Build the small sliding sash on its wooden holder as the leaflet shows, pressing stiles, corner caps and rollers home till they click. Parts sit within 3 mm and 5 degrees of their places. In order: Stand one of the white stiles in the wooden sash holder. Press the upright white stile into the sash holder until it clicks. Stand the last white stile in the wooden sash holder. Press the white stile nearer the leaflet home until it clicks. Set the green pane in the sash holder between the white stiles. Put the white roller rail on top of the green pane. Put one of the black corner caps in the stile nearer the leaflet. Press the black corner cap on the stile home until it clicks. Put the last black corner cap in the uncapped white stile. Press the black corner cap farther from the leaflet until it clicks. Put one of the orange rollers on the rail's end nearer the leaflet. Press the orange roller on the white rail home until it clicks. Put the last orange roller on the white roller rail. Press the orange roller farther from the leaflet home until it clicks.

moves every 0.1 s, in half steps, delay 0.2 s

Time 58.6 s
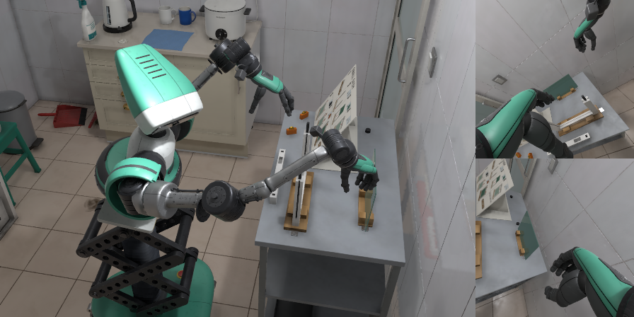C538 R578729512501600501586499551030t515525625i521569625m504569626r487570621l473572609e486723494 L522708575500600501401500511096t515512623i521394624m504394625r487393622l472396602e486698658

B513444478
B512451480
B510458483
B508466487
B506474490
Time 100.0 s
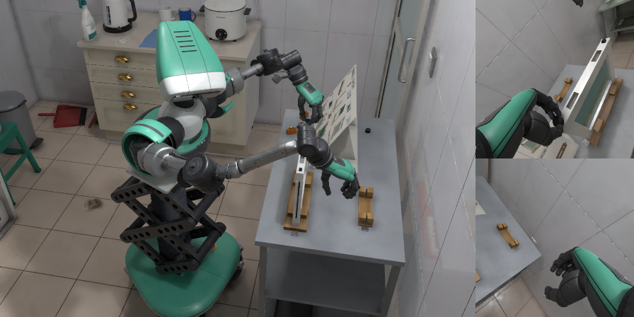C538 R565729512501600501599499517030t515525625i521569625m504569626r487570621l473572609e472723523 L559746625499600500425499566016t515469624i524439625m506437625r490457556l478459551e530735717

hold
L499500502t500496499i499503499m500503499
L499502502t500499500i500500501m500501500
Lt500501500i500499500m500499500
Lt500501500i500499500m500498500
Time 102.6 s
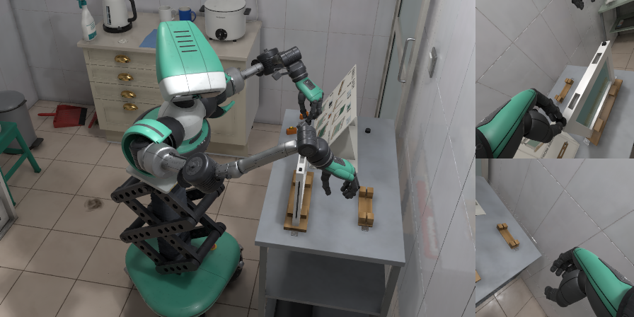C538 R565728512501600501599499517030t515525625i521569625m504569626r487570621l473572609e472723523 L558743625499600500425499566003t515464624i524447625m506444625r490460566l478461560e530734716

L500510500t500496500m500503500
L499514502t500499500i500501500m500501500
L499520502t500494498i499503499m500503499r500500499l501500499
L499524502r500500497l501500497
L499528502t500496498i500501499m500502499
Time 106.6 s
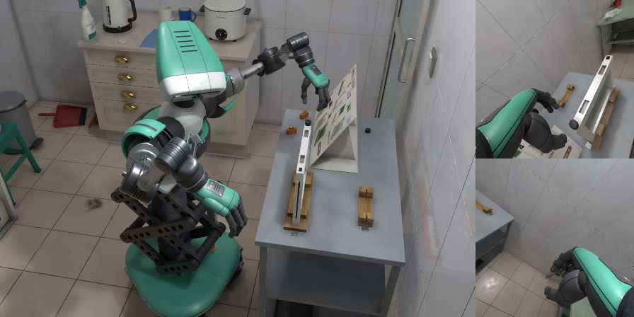C538 R488704456502600500598498478030t515525625i521569625m504569626r487570621l473572609e431716506 L562731628495600493427501569050t515486624i524421625m506420626r490460566l479461560e531733715

B499521500
B498530500
B497538500
B497544501
B497550501
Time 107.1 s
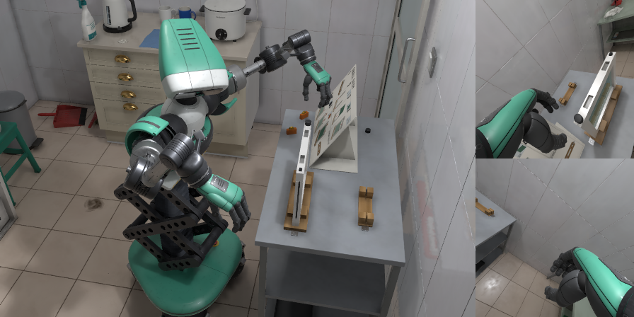C538 R491705462502600500598498478030t515525625i521569625m504569626r487570621l473572609e434716513 L565731634495600493427501569050t515486624i524421625m506420626r490460566l479461560e534733722

B496555500
B496559500
B496561501
B496563501
B495563500
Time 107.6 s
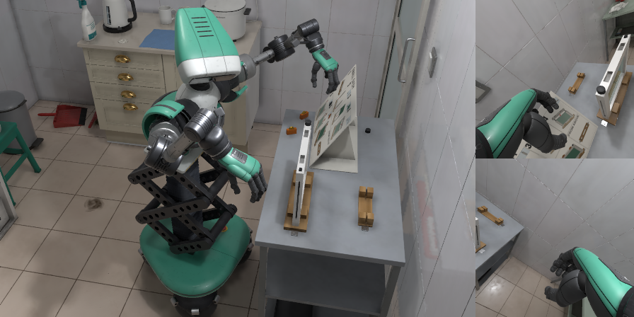C538 R504704491502600500598498479030t515525625i521569625m504569626r487570621l473572609e447716544 L577731663495600493427501568050t515486624i524421625m506420626r490460566l479461560e547733754

B496561500
B496558501
B496554501
B496548500
B497542500
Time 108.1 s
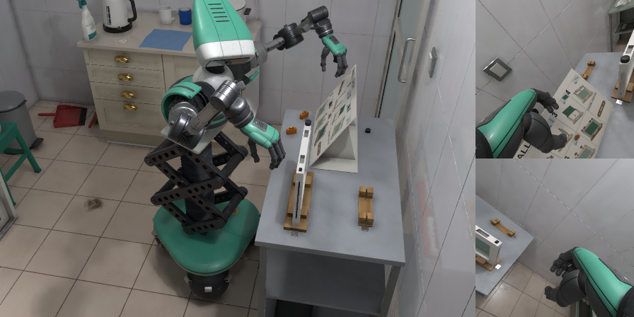C538 R517704522502600499598498479030t515525625i521569625m504569626r487570621l473572609e460716574 L590731694495600493427501568050t515486624i524421625m506420626r490460566l479461560e559733784

B498535501
B498527501
B499518500
B500510500
hold
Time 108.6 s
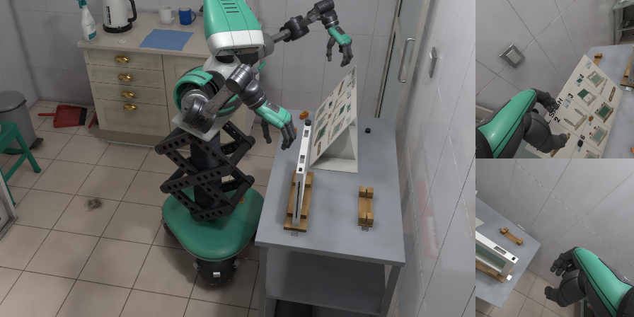C538 R525704539501600499598498479030t515525625i521569625m504569626r487570621l473572609e466716588 L597731711494600493427501568050t515486624i524421625m506420626r490460566l479461560e565733798

hold
hold
hold
hold
hold
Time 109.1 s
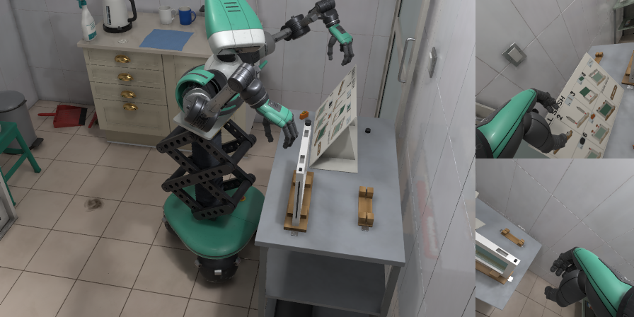C538 R525705540502600500598498479030t515525625i521569625m504569626r487570621l473572609e467716590 L598731712495600493427501568050t515486624i524421625m506420626r490460566l479461560e566733800

hold
hold
L521516498499502502500
L544530500496504505500
L570528501494510508500
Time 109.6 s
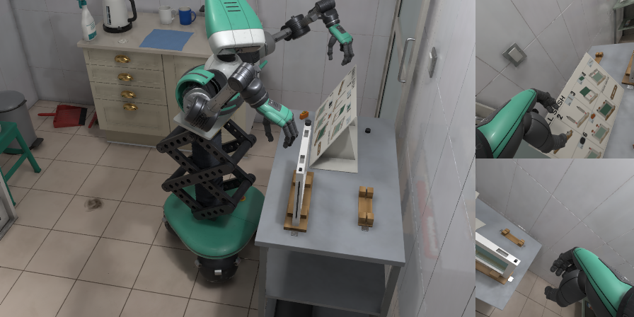C538 R525704540502600500598498479030t515525625i521569625m504569626r487570621l473572609e467716590 L598731713495600493427501568050t515486624i524421625m506420626r490460566l479461560e566733800

L587514502491516511500
L591504502491520511500
L588500500490522513500
L583510496488522512500
L581528495487518514500
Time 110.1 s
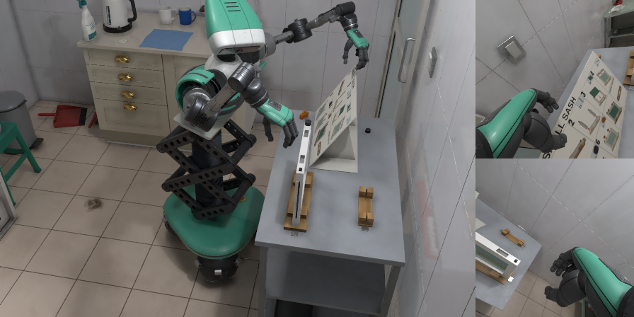C538 R526704540502600499598498479030t515525625i521569625m504569626r487570621l473572609e467716590 L618736713484598488437499577050t515486624i524421625m506420626r490460566l479461560e571736793

L572554495489510515500e518512460
L562578493490502513500e512520474
L551594494491496511500
L540598494493492510500
L533602495494492508500
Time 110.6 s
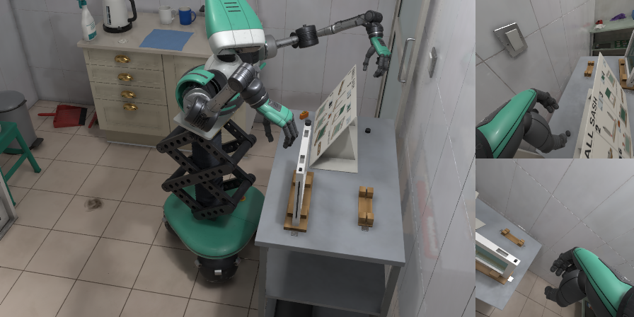C538 R526704540502600500598498479030t515525625i521569625m504569626r487570621l473572609e467716590 L636746711470594481446500584050t515486624i524421625m506420626r490460566l479461560e576738784

L527604494494494508500
L522604495495494506500
L517604492497496507500
L511602490497498507500e498534484
L505596489496498505500e499532488
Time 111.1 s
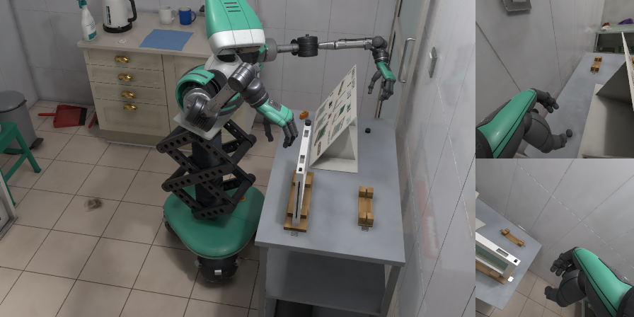C538 R526704540502600499598498479030t515525625i521569625m504569626r487570621l473572609e467716590 L644776709463589473441500581050t515486624i524421625m506420626r490460566l479461560e577752780

L496578489497500503500e496528494
L490560489497500503500
L494530493
L497510497500500500500
hold
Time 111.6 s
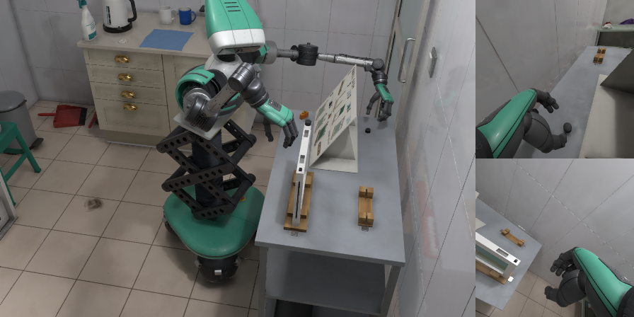C538 R526704540502600500598498479030t515525625i521569625m504569626r487570621l473572609e467716590 L644797706459586470440500580050t515486624i524421625m506420626r490460566l479461560e576758778

hold
L499498502
hold
L497506501t500495500i500505500m500506500
L493518497
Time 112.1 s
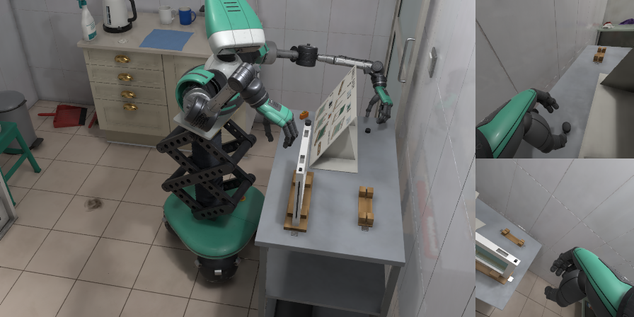C538 R526704540502600500598498479030t515525625i521569625m504569626r487570621l473572609e467716590 L644798706459586470441500580050t515486624i524421625m506420626r490460566l479461560e576758778

L487528494t500495500i500505500m500506500
L484534493t500496500i500505500m500506500
L484536493t500496500i500505500m500506500
L486532492t500496500i500505500m500506500
L488524492t500495500i500505500m500506500
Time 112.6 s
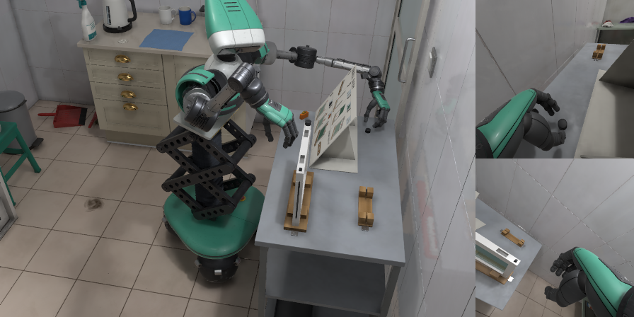C538 R526704540502600500598498479030t515525625i521569625m504569626r487570621l473572609e467716590 L641805705459586470441500580034t515479625i524429625m506430626r490460566l479461560e575762780

L492514494t500495500i500505500m500506500
L496508498t500495500i500505500m500506500
L498502499t500495500i500505500m500506500
Lt500495500i500506500m500506500
Lt500499500i500506500m500501499
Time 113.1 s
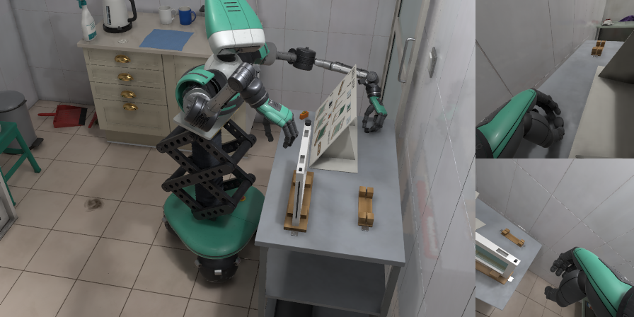C538 R525704540502600500598498479030t515525625i521569625m504569626r487570621l473572609e467716590 L639809703459586470441500580020t515473625i524436626m506439626r490460566l479461560e574763780

Li500506500
Lt500500499i500506500
Li500506500
Lt500496499i499502499
Lt500491498i499503498m500503499r500500499l500500499
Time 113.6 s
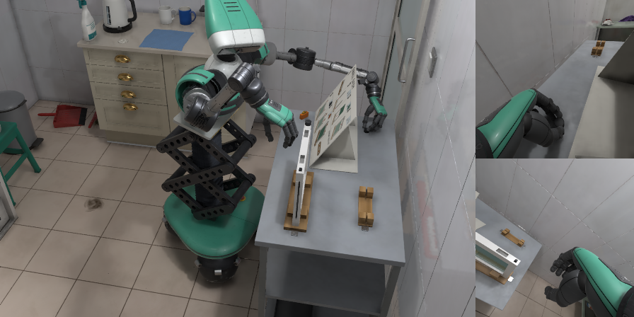C538 R526704540502600500598498479030t515525625i521569625m504569626r487570621l473572609e467716590 L639809703459586470441500580015t515472625i524444626m506440625r490460566l479461560e574763780

Lr500500497l501500497
hold
Lt501493499i499503499m500504499r500500497l501500497
Lr500500497
Ll500500498
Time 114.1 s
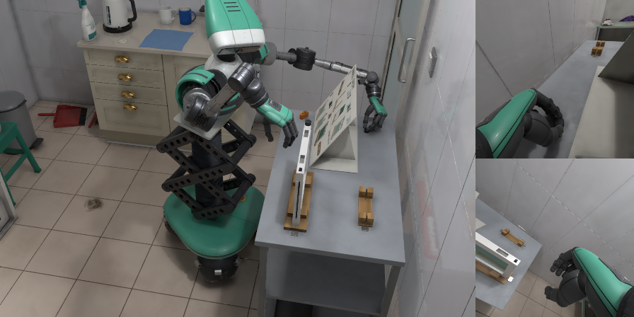C538 R525704540502600500598498479030t515525625i521569625m504569626r487570621l473572609e467716590 L639809703459586470441500580011t515469624i524446625m506441625r490460563l479461557e574763780

Lt501493498i499504499m500504498r500499498l500499498
Lt500491498i499505499m500506498r500499497l500499498
hold
Lr500499498l500499498
L504492502500498500500
L510478502500496500500
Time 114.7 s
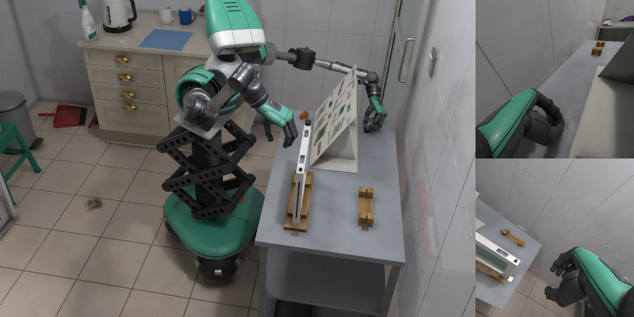C538 R525704540502600500598498479030t515525625i521569625m504569626r487570621l473572609e467716590 L639809703459586470441500580010t515469624i524447626m507441626r490459558l478460553e574763780

L523454504501488503500i499503498r500499498l500499499
L538432504499478506500t501495499i500502499r500499499
L542414499498474510500t501496499m500501500
L527424493499480508500t500501502i501500502m500502502r500502510l501503508e511464490
L510458493500490504500t500500502
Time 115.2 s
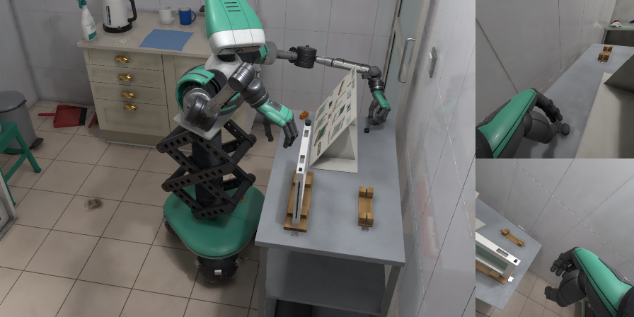C538 R525704540502600499598498479030t515525625i521569625m504569626r487570621l473572609e467716590 L645798704460585465432498573000t515461623i523450624m506446624r490458557l478458551e576758779

Lt500499501m500503501
Lt500496500m500502500
L500500500t500497499i500501499m500501499
L498502499500508496500t500502500i500496500m500496500
L494506499500518491500t500513501i503482503m500485501
